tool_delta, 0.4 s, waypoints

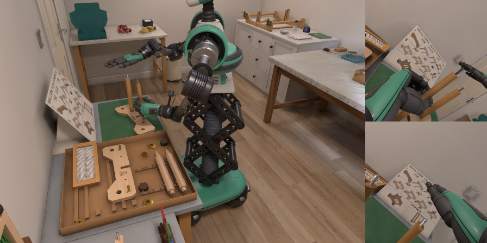R -301 514 1243, -41 88 -23, -77 -47 -44, 29, tips 56 104 74, 27 143 97, 5 153 102, -18 145 98, -39 121 88. L -210 597 1132, -49 1 87, 87 1 49, 12, tips 15 -34 124, 21 -60 126, 3 -61 125, -12 -60 121, -28 -58 109. Base. Camera 750, 0 54 84, 100 0 0

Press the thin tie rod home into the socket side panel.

R500500500t500500500i500500500r500500500l499502497 L496501495500500504488t500476490i499515494m501504499r501504499 B500500500
